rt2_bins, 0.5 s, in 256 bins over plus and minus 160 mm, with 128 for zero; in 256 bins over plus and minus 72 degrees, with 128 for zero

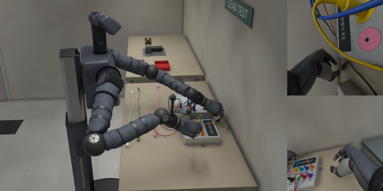R 439 -372 182, 41 57 -71, 81 -58 0, 11, tips 15 29 124, 15 65 125, 6 44 74, -10 40 66, -21 39 60. L 712 -38 38, 57 34 -75, -56 82 -5, 10, tips 15 -29 124, 16 -65 126, 6 -43 74, -10 -40 66, -21 -39 59. Base. Camera -33 -1651 1008, 16 89 -43, 98 -19 -2

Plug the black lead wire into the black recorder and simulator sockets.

0 128 128 128 128 128 128 227 128 128 128 128 128 128 128 128 128 128 128 128 128 128 128 128 128 110 128 128 129 229 128 128 128 128 128 128 128 128 128 128 128 128 128 128 128 128 128 128
